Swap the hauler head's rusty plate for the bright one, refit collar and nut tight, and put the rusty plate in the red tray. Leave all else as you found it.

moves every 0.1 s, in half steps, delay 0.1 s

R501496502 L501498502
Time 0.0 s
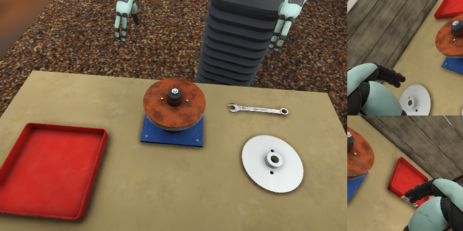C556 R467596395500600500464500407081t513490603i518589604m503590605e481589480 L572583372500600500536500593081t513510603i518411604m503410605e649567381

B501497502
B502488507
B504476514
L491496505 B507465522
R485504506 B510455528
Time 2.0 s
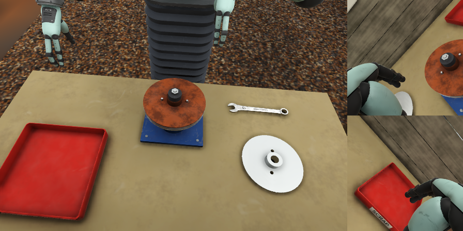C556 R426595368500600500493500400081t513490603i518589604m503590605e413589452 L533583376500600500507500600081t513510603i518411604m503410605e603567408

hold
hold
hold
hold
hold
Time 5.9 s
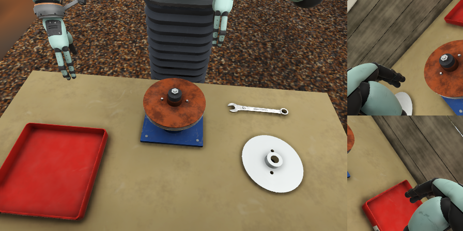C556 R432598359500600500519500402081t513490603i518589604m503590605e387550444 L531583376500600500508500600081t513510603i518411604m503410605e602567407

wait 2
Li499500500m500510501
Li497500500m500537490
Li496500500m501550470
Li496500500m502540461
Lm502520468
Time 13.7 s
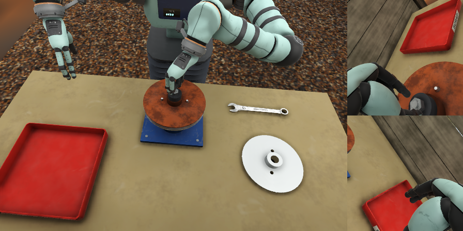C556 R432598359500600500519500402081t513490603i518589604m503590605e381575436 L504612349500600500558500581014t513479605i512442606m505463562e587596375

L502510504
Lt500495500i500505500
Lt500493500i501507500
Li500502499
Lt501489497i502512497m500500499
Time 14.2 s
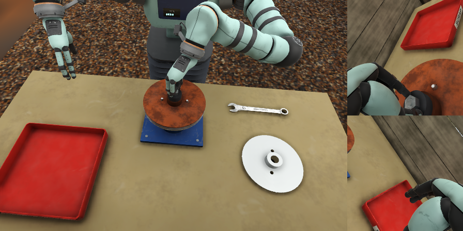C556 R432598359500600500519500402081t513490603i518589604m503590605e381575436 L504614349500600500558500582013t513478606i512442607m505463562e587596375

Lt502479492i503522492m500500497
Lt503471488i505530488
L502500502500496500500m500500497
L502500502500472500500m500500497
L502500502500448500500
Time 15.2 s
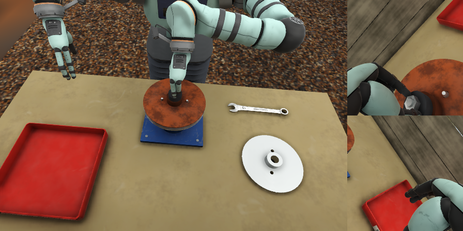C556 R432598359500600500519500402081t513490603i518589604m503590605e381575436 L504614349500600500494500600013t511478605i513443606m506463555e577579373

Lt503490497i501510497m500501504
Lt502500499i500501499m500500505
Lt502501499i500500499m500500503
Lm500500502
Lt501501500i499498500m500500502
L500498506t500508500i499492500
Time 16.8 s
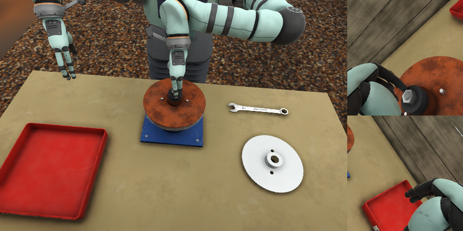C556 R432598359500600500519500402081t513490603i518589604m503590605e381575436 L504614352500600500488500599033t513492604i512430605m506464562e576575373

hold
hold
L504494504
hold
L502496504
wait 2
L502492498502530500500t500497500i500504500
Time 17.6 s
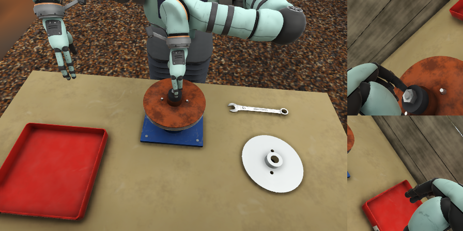C556 R432598359500600500519500402081t513490603i518589604m503590605e381575436 L504614352500600500488500599033t513492604i512430605m506464562e576575373

L502488494502560500500t500492500i500509500e534576497
L505488490500568500500t500488500i500512500e538588501
L505490490498568502500t500497500i500503500
L503494492498562502500t501487498i502513498m500500499
L502502496498552500500t500499500i500503500m499500500
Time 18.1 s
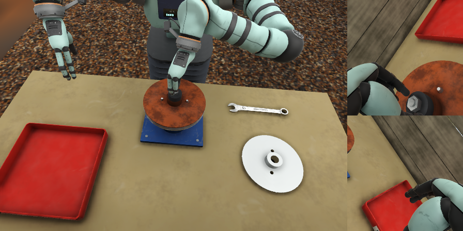C556 R432598358500600500519500402081t513490603i518589604m503590605e381575436 L504611349500600501545500589019t513483604i513439605m506464562e585593374

L502508500500532500500t500497500
L502510502500512500500t500495499i500504499
L502506502t501482495i502517495m500500498
Lt500497500i500501500m500500501
Lt499504501i499497501
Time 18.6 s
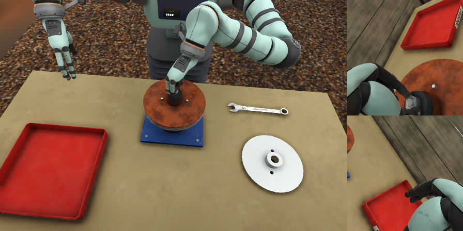C556 R432598359500600500519500402081t513490603i518589604m503590605e381575436 L504614349500600501558500582008t513475603i513446604m505464561e586598375

Lt500492498i501509498m501500500
Lt502478492i503522491m500500498
L502498502t504469486i506530485m500500497
Lm500500497
Lt504471486i506529485m500500497
hold
Lm500500497
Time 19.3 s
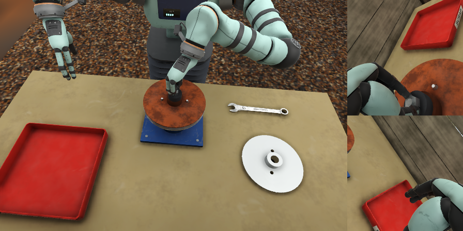C556 R432598359500600500519500402081t513490603i518589604m503590605e381575436 L504614349500600500558500582004t513473603i513448604m505464558e586598375

hold
L502498502500496500500
L502498502500480500500m500500498
L502496502500464500500
L502498502500456500500
L502498502500456500500t504471486m500499498e479472493
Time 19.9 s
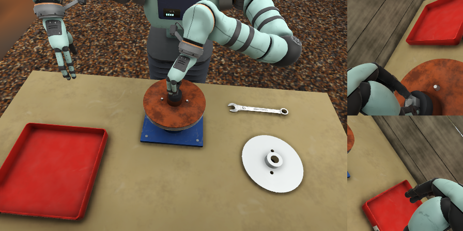C556 R432598359500600500519500402081t513490603i518589604m503590605e381575436 L504614349500600501545500589004t513473603i513448604m505464555e585594374

L502498502500472500500
L502498502500486500500
L502498502500492500500
hold
L502498502500496500500
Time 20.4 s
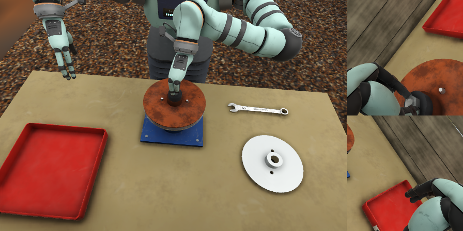C556 R432598359500600500519500402081t513490603i518589604m503590605e381575436 L504614349500600501523500597005t512473603i513448604m505463553e582589373

L502498502500494500500
L502498502500494500500
L502498502500494500500
L502498502500494500500
L502498502500494500500
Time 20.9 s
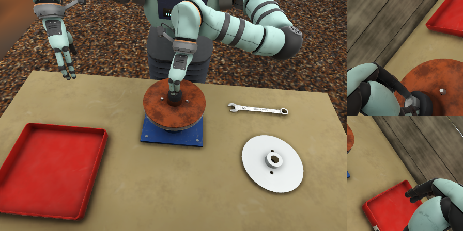C556 R432598359500600500519500402081t513490603i518589604m503590605e381575436 L504614349500600501518499598005t512473603i513448604m505463553e581587373

hold
L502498502500496500500
L502498502500494500500
L502498502500494500500
L502498502500494500500
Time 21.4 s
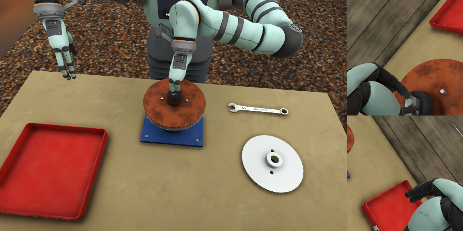C556 R432598359500600500519500402081t513490603i518589604m503590605e381575436 L504614349500600501513499599005t512473603i513448604m505463553e580586373

L502498502500494500500
L502498502500494500500
L502498502500494500500t506470485i505528485
L502498502500494500500
L502498502498492500500
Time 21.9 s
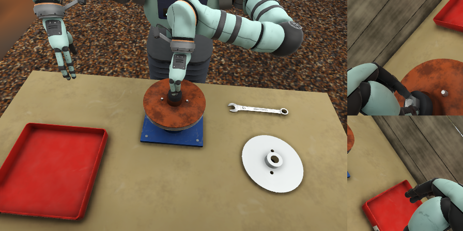C556 R432598359500600500519500402081t513490603i518589604m503590605e381575436 L504614349500600501507499600005t512473603i514448604m505463553e579584373

L502498502498478500500
L502498502500466500500t504477490i503522490
L502496502500474500500t502492498i501508498
Lt500501500i500499500
Lt500501500
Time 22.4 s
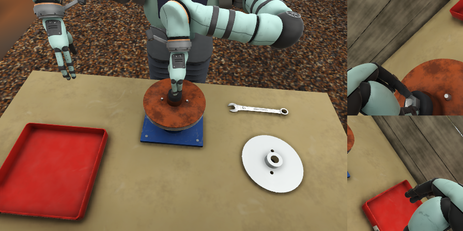C556 R431598359500600500519500402081t513490603i518589604m503590605e381575436 L504614349500600500488500599006t512474603i514447605m505463553e576577373

Lt500502500i499498500
Li500498500
Lt501502500i500497500
L502498506t501511500i500490500m500501504
L501498508t501516501i499485501m500501506
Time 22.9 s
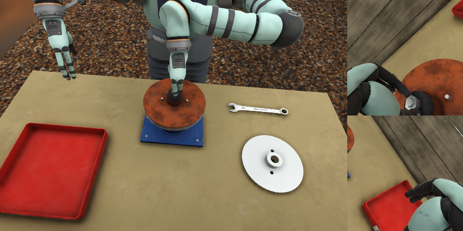C556 R432598359500600500519500402081t513490603i518589604m503590605e381575436 L504614349500600500488500599013t512478604i514443605m505463553e576577373

L501496510m500501507
L501496510i499492500m500500505
L503496508m500500504
L503496508
L501496510
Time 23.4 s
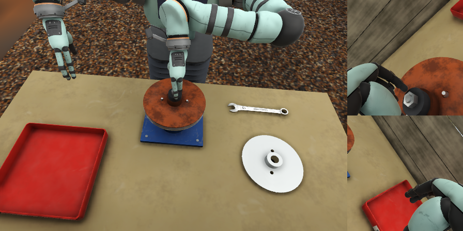C556 R432598359500600500519500402081t513490603i518589604m503590605e381575436 L504614351500600500488500599033t512492605i513430605m505464561e576576373

L501496510
hold
hold
hold
L502494500500534500500t500494500i500506500e522554498
L502490496502566502500t500488500i500512500
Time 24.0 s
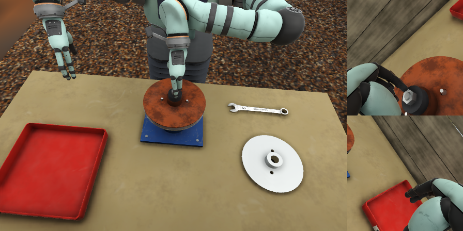C556 R432598359500600500519500402081t513490603i518589604m503590605e381575436 L503613352500600500492500600033t512492605i513430605m505464562e577579373

L506490494500578502500t500488500
L506492494498580502500t500496500i500504500
L504492494498580500500t501496499i501504499m500500499e523578512
L504492496500578500500t501493499i501507499m500500498e513566511
L504496496500576500500t501492498i501508498e505554510
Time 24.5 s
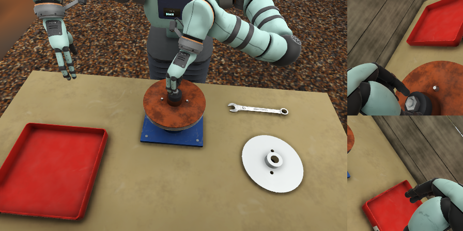C556 R432598359500600500519500402081t513490603i518589604m503590605e381575436 L504611350500600501561499579017t513482604i513440605m505464562e585600375

L502502496498570502500t500500501i499499500m500500501
L502508498498544502500t500497500i500503500
L504512500500516500500t501489497i501510498m500499499
L502506504t500502500i500498501m500499501
L502500504t499502501i499497501
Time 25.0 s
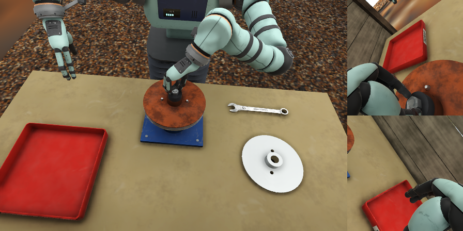C556 R432598359500600500519500402081t513490603i518589604m503590605e381575436 L504614349499600501588500548006t513474604i514447604m505464561e586607377

Lt500493499i500506499m500500501
L502498502t501481494i502518494m500500497
Lt503473489i504525489m500500497
L502496502498496500500t503476490i504522490
L502496502500474500500t503476490i504523490m500500497
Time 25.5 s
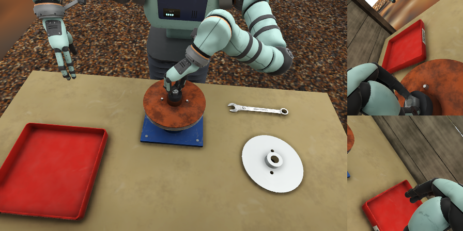C556 R432598359500600500519500402081t513490603i518589604m503590605e381575436 L504614349500600501587500549005t513473604i514448604m506463559e586607377

L502496502500448500500
L502496502500438500500
L500496502500436500500m500500497e489468491
L502496502500436500500
L502496502500440500500t504481493i502517493
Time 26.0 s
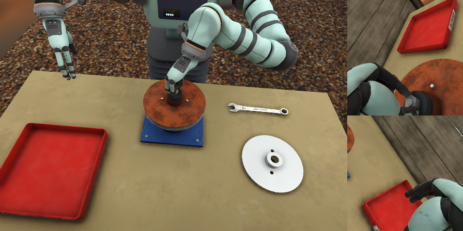C556 R432598359500600500519500402081t513490603i518589604m503590605e381575436 L504614349500600501553500584005t511473604i514448605m506463556e585598374

L502496502500462500500t501494498i500506498m500500501
Lt501500500i500499500m500500502
Lt501501500i500499500
Lt501502500i500498500
Li500498500
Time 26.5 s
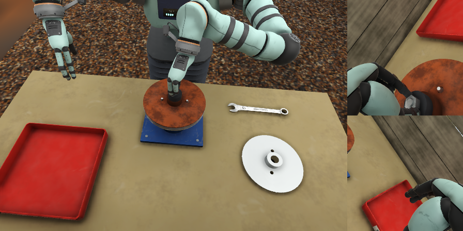C556 R432598359500600500519500402081t513490603i518589604m503590605e381575436 L504614349500600500533500594009t512476604i515445605m506463557e583593374

Lt500502500i500498500
L502498506t500510500i499491500m500500502
L505498508t501515500i499485500m500500504
L505496508t501514500m500500505
L505496508i499491500
L505496510i499497500
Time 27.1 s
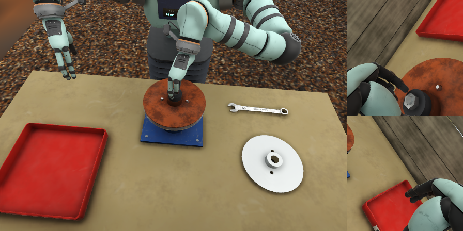C556 R432598359500600500519500402081t513490603i518589604m503590605e381575436 L504614350500600500533500594031t512490604i514430605m506463561e584593374

L505496510
L503496510m500500501
L503496508
L502496506
hold
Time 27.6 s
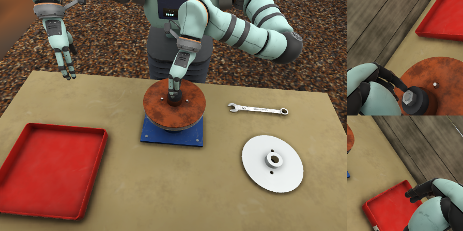C556 R432598359500600500519500402081t513490603i518589604m503590605e381575436 L505613352500600500533500594033t513492604i513429605m506463562e584592374

hold
L507498514
L512498523
L520496521498500500500e514504505
L523496516e518508505
L523498514i500508501
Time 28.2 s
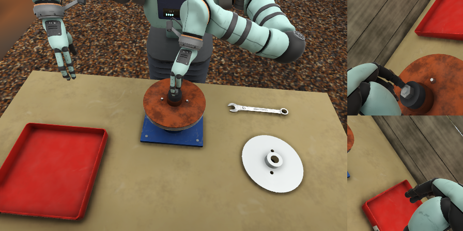C556 R431598358500600500519500402081t513490603i518589604m503590605e381575436 L507614355500600499533501594037t513492604i513422605m506463562e587592374

L517498515i500511501
L507496516i501511501
L497496512i501510500
L486496507
L480498503i501503500
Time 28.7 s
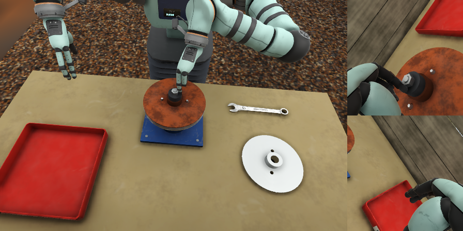C556 R432598359500600500519500402081t513490603i518589604m503590605e381575436 L510614357500600499533501594031t513492604i511434605m506463562e588591375

L476498502i502499501
L474498498i502494501
L477498494i502490501
L485500491i501487501
L497500490i500486500
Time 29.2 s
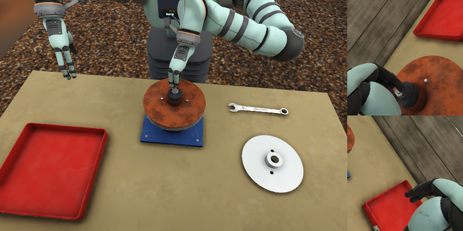C556 R431598359500600500519500402081t513490603i518589604m503590605e381575436 L503613357500600500533500594028t513492604i514438605m506463562e583591373

L507498491i499488500
L518496497
L522496500i499500500
L524496504i498504500
L527498506i498507500
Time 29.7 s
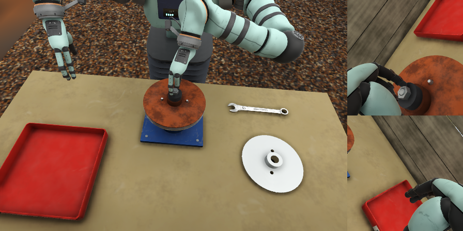C556 R431598359500600500519500402081t513490603i518589604m503590605e381575436 L506614355500600500533500594037t513492604i515421605m506463562e587591374

L523498510i498510500
L517496515i499512500
L507496516i500512500
L497496512i501511500e492506499
L486496507e484508497
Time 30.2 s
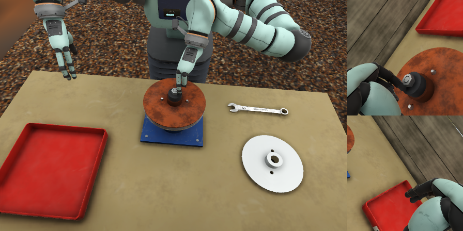C556 R432598359500600500519500402081t513490603i518589604m503590605e381575436 L510614357500600500533501594032t513492604i511431605m506463562e589591375

L480498503
L478498502i501498501
L478500498i501494501
L479500493i501490501
L485500489i501488501
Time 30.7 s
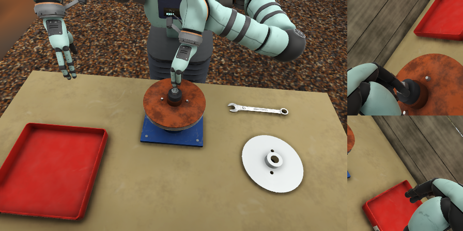C556 R432598359500600500519500402081t513490603i518589604m503590605e381575436 L505613357500600500533500594027t513492604i513441605m506463562e584591374

L495500488i500486501
L507498491i499487500
L520496497i499491500
L524496500
L524496504i499499500
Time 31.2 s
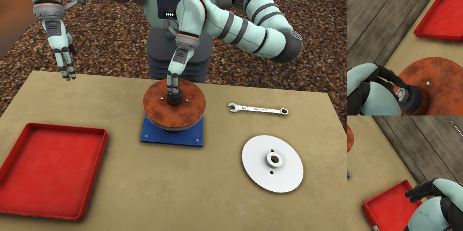C556 R432598358500600500519500402081t513490603i518589604m503590605e381575436 L505614355500600500533500594036t513492604i514423605m506463562e585591374

L525496506i498503500
L523498510i498507500
L517498513i499510500
L507496514i500511501
L497496512i501511501
